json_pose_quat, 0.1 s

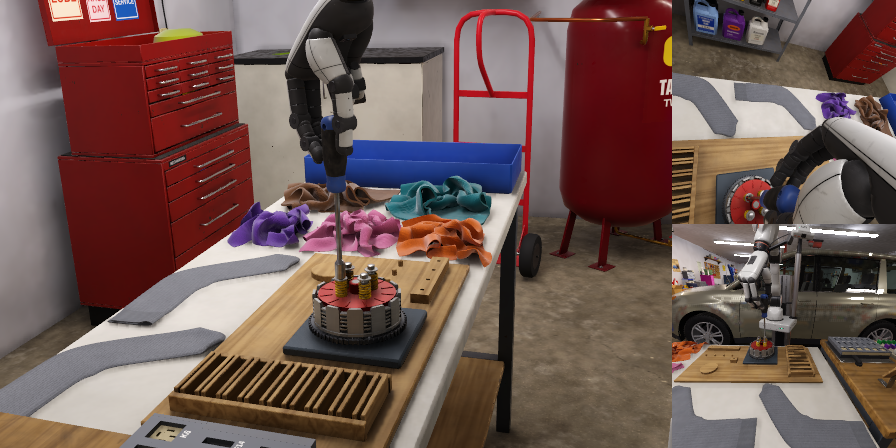R 639 167 302, -31 12 -94, 89 -30 -33, 27, tips 22 43 176, 34 91 178, 9 91 178, -14 60 80, -31 59 72. Base. Camera 10 933 506, 61 -74 -30, -78 -63 -4
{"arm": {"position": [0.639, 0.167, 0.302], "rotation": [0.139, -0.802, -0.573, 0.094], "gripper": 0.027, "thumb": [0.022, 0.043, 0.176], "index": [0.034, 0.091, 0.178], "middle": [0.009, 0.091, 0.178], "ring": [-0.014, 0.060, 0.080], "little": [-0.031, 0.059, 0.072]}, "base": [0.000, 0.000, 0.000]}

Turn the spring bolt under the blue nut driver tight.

{"arm": {"position": [0.639, 0.166, 0.302], "rotation": [0.155, -0.907, -0.386, 0.067], "gripper": 0.012, "thumb": [0.023, 0.060, 0.172], "index": [0.033, 0.083, 0.176], "middle": [0.008, 0.080, 0.174], "ring": [-0.015, 0.062, 0.079]}}
